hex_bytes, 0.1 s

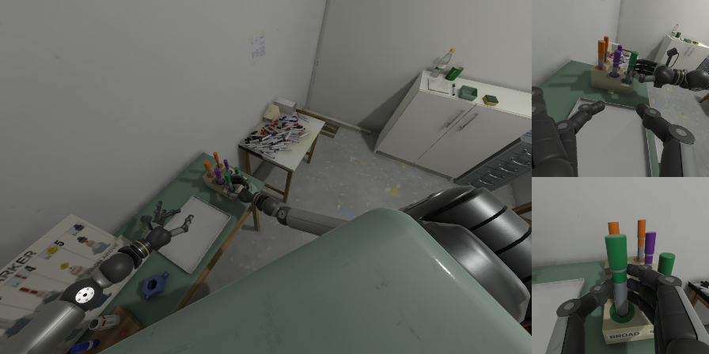R -167 705 458, -81 11 57, 58 -1 82, 15, tips 0 -17 144, 23 15 146, 0 15 146, -23 15 146. L -314 636 269, 43 36 83, 90 -10 -43, 44, tips 0 32 145, 23 -102 129, 0 -30 146, -23 -99 132. Base. Camera 805, 0 82 57, 100 0 0

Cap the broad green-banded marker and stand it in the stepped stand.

7CC7FB802800800800FEA800800800800800800800800800800800800800800800800800800A58800800800800800800800800800800800800800800800
